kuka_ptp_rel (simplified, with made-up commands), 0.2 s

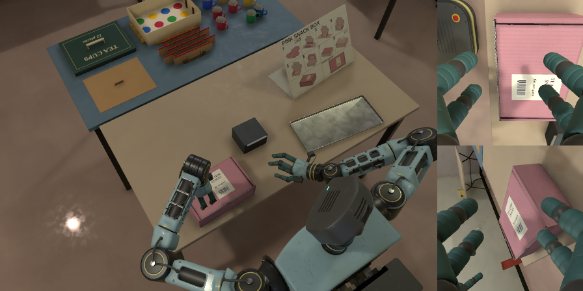R joints 84 79 -124 143 -20 -37 -87, 429 -143 943, 78 47 -42, -37 -21 -91, 58, tips 18 -37 131, 19 36 131, -19 37 131, -19 -36 131. L joints 71 44 -65 105 79 -104 -122, 464 171 978, 0 0 -100, 100 1 0, 60, tips 19 38 131, 19 -38 131, -19 -38 131, -19 38 131. Torso joints 699. Base. Camera -54 391 2224, 45 -26 -85, -53 -85 -2

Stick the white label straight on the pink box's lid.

R: PTP_REL {A1 -0.40, A2 0.16, A3 0.46, A4 -0.16, A5 0.07, A6 0.31, A7 -0.09}
R: GRIP(59.8)
L: PTP_REL {A1 0.03, A2 -0.11, A3 -0.04, A4 -0.13, A5 -0.03, A6 -0.01, A7 -0.01}
